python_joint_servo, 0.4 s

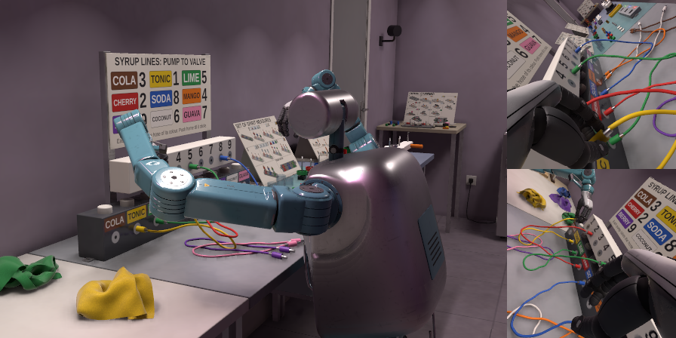R joints 109 76 -36 94 122 -103 -16, 426 -373 287, 8 18 -98, 58 79 19, 25, tips 15 27 125, 24 66 125, 6 67 126. L joints 114 38 -69 76 116 -76 -37, 609 133 191, 10 -17 -98, -20 96 -18, 10, tips 15 -35 124, 24 -60 125, 7 -59 125. Torso joints 151. Base. Camera -337 1424 520, 44 -88 -18, -89 -45 0
right.servo_j([1.900, 1.319, -0.621, 1.633, 2.130, -1.792, -0.279])
right.gripper.move(0.025)
right.move_thumb(0.015, 0.027, 0.125)
right.move_index(0.024, 0.066, 0.125)
right.move_middle(0.006, 0.067, 0.126)
left.servo_j([1.992, 0.660, -1.206, 1.323, 2.024, -1.325, -0.647])
left.gripper.move(0.010)
left.move_thumb(0.015, -0.035, 0.124)
left.move_index(0.024, -0.060, 0.125)
left.move_middle(0.007, -0.059, 0.125)
torso.move(0.151)
base.move(0.000, 0.000, 0.000)

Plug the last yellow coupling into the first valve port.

right.servo_j([1.901, 1.319, -0.620, 1.634, 2.130, -1.791, -0.278])
right.gripper.move(0.024)
right.move_middle(0.006, 0.066, 0.126)
left.servo_j([2.023, 0.470, -1.160, 1.003, 2.098, -1.499, -0.908])
left.gripper.move(0.000)
left.move_thumb(0.019, -0.061, 0.113)
left.move_index(0.021, -0.047, 0.120)
left.move_middle(0.006, -0.046, 0.119)
